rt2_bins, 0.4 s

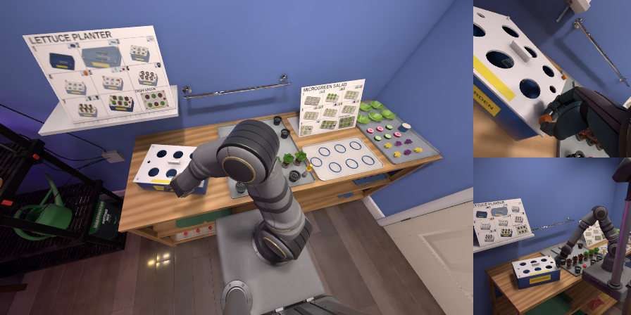R 364 235 878, 1 1 -100, 94 -34 0, 11, tips 12 28 104, 20 51 105, 5 52 105. Base. Head -13 55. Camera 10 143 1522, 56 -13 -82, -23 -97 0

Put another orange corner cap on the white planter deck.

0 128 129 127 128 128 128 255 128 128 128 128 128 128 128 128 128 128 128 128 128 128
